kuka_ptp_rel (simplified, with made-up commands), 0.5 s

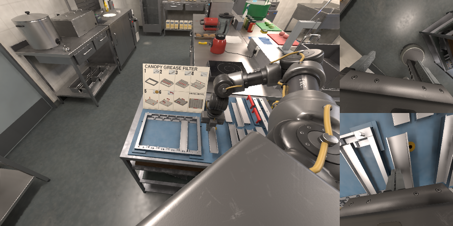R joints 88 74 -117 118 -64 -15 -8, 350 -474 83, 1 -1 -100, -66 -75 0, 1. L joints -28 125 23 116 -68 23 136, 418 475 326, 0 0 -100, 0 -100 0, 110. Torso joints 906. Base. Head -35 48. Camera 115 -46 700, 55 -38 -74, -57 -82 0

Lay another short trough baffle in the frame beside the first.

R: PTP_REL {A1 -1.80, A2 -13.02, A3 2.36, A4 -6.81, A5 -0.07, A6 1.16, A7 7.02}
R: GRIP(0.1)
L: PTP_REL {A1 0.01, A2 0.12, A3 0.10, A4 0.14, A5 0.00, A6 0.04, A7 0.23}
